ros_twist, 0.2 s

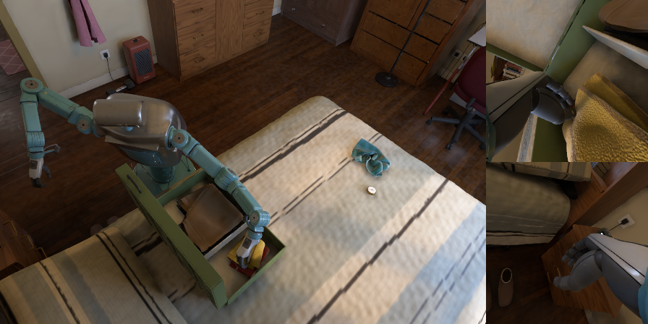R 466 -376 89, -7 0 -100, 100 0 -7, 36, tips 15 21 124, 21 72 125, 4 72 125. L 663 659 60, 25 19 -95, -86 48 -13, 8, tips 14 -35 124, 21 -58 125, 4 -59 125. Base. Camera 1159 632 1409, -61 -5 -79, -17 98 7

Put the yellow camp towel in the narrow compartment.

right_twist: {linear: {x: 0.000, y: 0.000, z: 0.000}, angular: {x: 0.00, y: 0.00, z: 0.00}}
right_gripper: {position: 0.036}
right_thumb: {thumb_x: 0.000, thumb_y: 0.000, thumb_z: 0.000}
right_index: {index_x: 0.000, index_y: 0.000, index_z: 0.000}
right_middle: {middle_x: 0.000, middle_y: 0.000, middle_z: 0.000}
left_twist: {linear: {x: -0.019, y: -0.024, z: -0.003}, angular: {x: 0.02, y: -0.04, z: 0.00}}
left_gripper: {position: 0.009}
left_thumb: {thumb_x: 0.000, thumb_y: 0.000, thumb_z: 0.000}
left_index: {index_x: 0.000, index_y: 0.000, index_z: 0.000}
left_middle: {middle_x: 0.000, middle_y: 0.000, middle_z: 0.000}
cmd_vel: {linear: {x: 0.000, y: 0.000}, angular: {z: 0.00}}
